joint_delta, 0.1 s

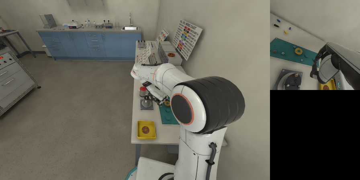R joints -30 17 100 -65 107 100, 524 120 119, 1 -4 -100, -10 -99 4, 0, tips 25 50 154, 26 78 156, 9 63 90, -14 60 80, -31 59 73. Torso joints 460. Camera 22 176 682, 72 17 -68, 23 -97 0

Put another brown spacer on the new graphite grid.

R477582373479625487500t501505498i501495497m500501499r499501499l501500500
